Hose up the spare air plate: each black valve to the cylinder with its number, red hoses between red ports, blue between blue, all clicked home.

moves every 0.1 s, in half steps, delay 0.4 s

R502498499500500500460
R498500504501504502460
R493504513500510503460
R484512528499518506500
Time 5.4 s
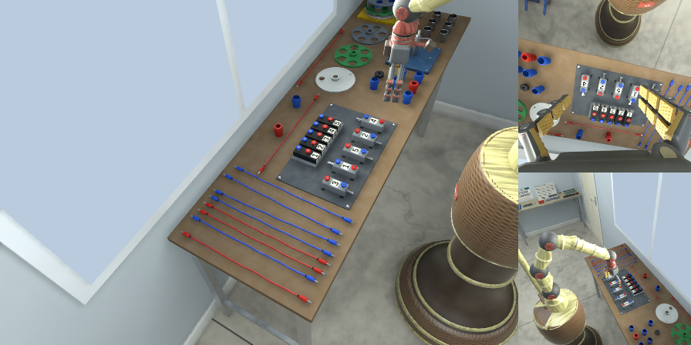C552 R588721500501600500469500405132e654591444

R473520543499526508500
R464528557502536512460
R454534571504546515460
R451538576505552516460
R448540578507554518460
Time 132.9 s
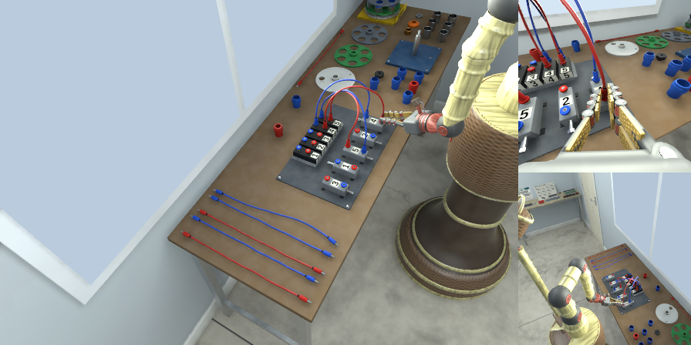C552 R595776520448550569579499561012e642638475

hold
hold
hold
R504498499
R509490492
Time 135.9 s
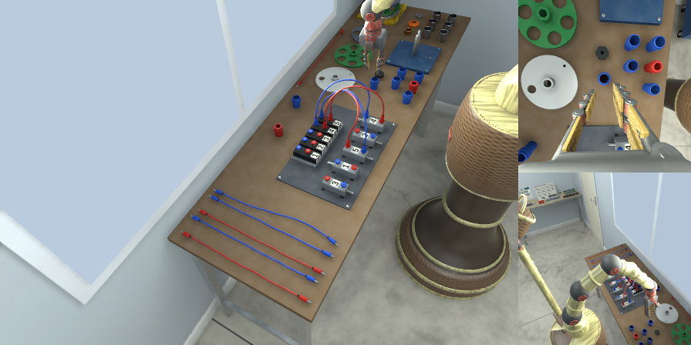C552 R591761585514598510585493449036e636612533

R416502532479548528500
R405504523480548529500
R394506509483548529500
R388510498485546530500
R383510489491544530500
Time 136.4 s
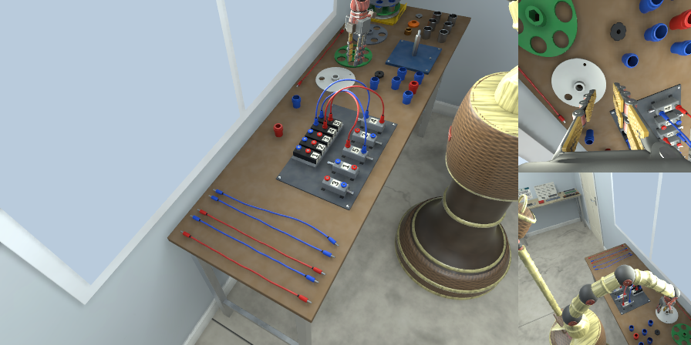C552 R573761600493598483557490419036e634624551

R382512482493544529500
R392518484493538526500
R407526493495530522500
R427534502498520517500
R447538507500512510500
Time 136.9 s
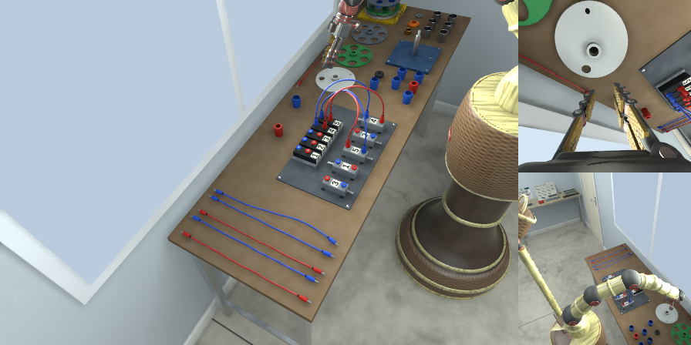C552 R544764603460590480522489403036e629634557

R465536508
R475530505
R486522501
R490512500
R497504500
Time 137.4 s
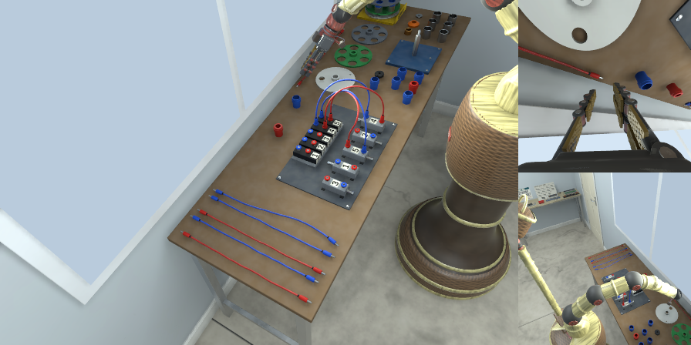C552 R523773604445582487504487401036e621646557

hold
hold
R502498496
hold
hold
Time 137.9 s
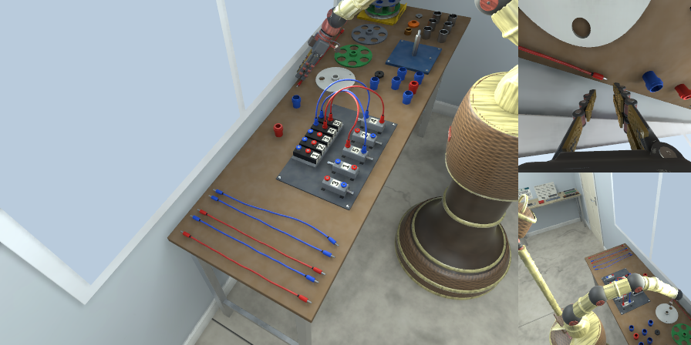C552 R519777606444582487504488401036e618653559

hold
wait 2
R503494495
hold
hold
R500496497
